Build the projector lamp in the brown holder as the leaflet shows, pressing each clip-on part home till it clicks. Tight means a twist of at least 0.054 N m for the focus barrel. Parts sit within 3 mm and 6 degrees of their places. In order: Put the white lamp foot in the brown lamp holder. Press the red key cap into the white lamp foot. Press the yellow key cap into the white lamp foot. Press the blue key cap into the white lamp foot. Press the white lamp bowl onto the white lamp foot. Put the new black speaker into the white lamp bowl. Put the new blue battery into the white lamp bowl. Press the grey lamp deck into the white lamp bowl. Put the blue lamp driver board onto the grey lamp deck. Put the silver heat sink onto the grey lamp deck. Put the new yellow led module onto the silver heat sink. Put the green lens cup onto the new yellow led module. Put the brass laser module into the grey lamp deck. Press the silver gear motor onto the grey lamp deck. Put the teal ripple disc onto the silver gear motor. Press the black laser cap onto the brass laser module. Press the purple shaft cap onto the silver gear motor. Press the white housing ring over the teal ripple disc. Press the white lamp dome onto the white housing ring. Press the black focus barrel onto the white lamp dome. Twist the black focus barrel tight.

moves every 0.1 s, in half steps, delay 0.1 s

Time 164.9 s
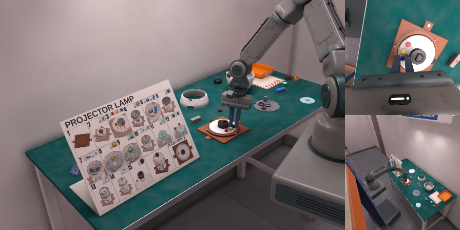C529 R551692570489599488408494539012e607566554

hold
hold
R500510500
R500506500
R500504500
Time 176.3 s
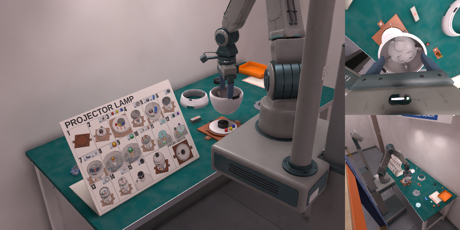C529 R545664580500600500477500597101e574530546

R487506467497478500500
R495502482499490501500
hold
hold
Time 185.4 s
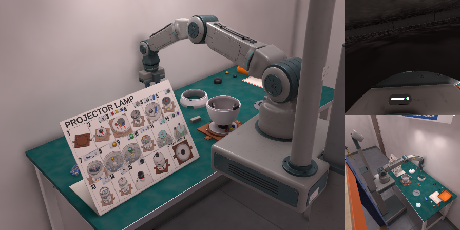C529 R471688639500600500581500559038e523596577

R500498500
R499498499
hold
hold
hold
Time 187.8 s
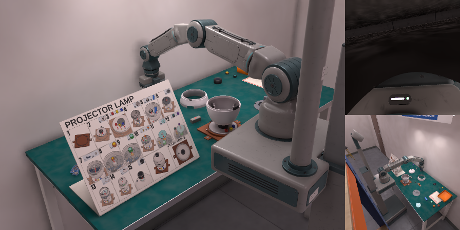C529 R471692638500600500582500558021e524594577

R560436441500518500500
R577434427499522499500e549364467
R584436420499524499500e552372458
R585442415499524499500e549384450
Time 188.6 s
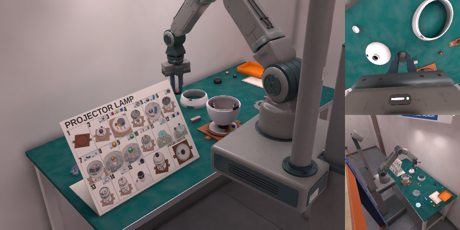C529 R502668606500600501595500530021e543545557

R589458411499528499500
R591460410499528499500
R592468408499526499500
R591480410499526499500
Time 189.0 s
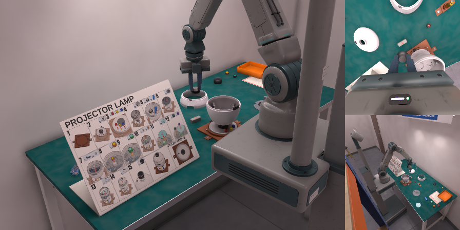C529 R521659587500600501599500510021e554531541

R580494419499524499500
R566508433499520499500
R542532460499512499500
R519552482500506500500
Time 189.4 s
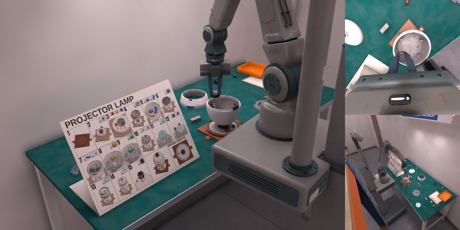C529 R537659571500600500600500494021e560526533

R506564497
R501564499
R500552500
R500536500
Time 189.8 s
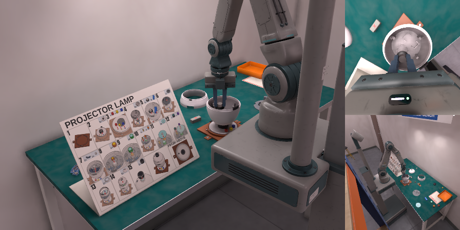C529 R538672570500600500600500493021e553532543

R499518501
R500506500
hold
hold
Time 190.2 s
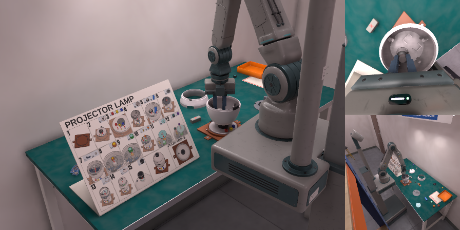C529 R538676570500600500600500493021e552534546

hold
R501506501
R500512503
R500514503
R500512500
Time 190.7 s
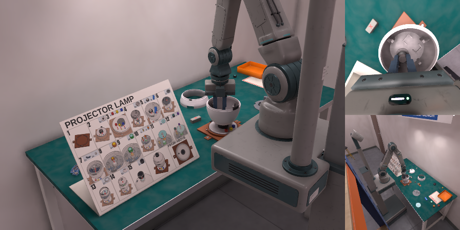C529 R538678571500600500600500493021e551535547

R500512500
R500512500
R501508501
hold
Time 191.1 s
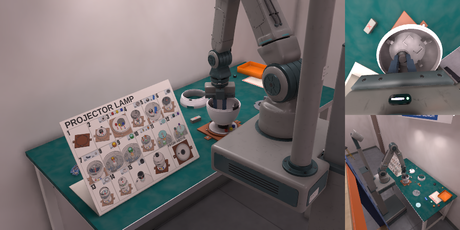C529 R538680571500600500600500493021e550537549

hold
hold
R500502500500500500510
R500502500500500500508
hold
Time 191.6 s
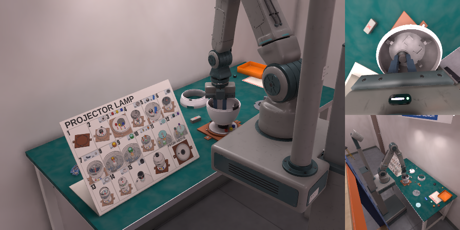C529 R538680571500600500600500493030e550537550

hold
R500496500
R500482500
R499462499
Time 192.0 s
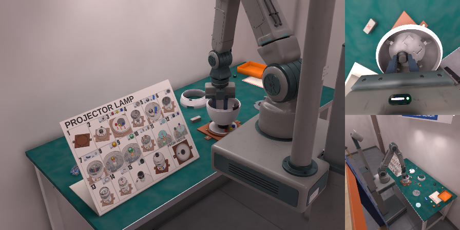C529 R538679571500600500600500493029e551536548

R499442499
R500428500
R506428505499502501500
R516436515497506500500
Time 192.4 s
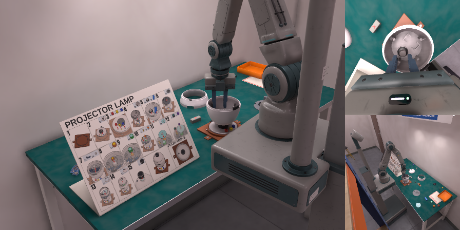C529 R538667571500600500600500493029e558528537

R543460545499514499500
R570484572500524500505
R586502590500530500500e533514547
R592510595500532500500e534522558
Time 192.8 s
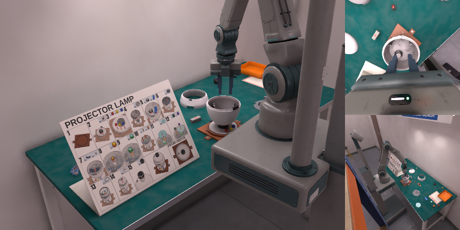C529 R549660581500600500598500480034e565527539

R592518595500532500500
R592526595501532499500
R591530594501532499500
R591530594501532499500
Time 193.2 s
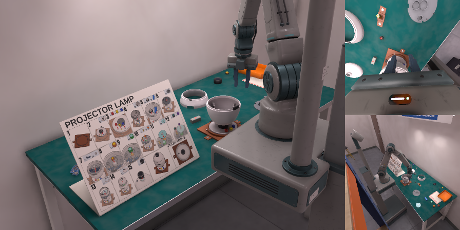C529 R570665604500600500590500455034e571535553

R591530594500532500500
R591534594500532500500
R589536592501532499500
R588538591501530499500
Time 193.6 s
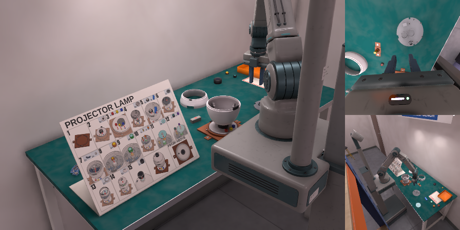C529 R587671621500600499578499438034e578546568

R588540591501530499500
R588542591501530501500
R582544586501530501500
R576544577501528499500
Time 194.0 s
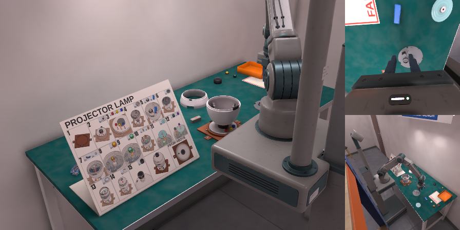C529 R606679640499600499563500422034e586563581

R561540564501522499500
R549532553501518499500
R536522538503512500500
R522516526503508500500
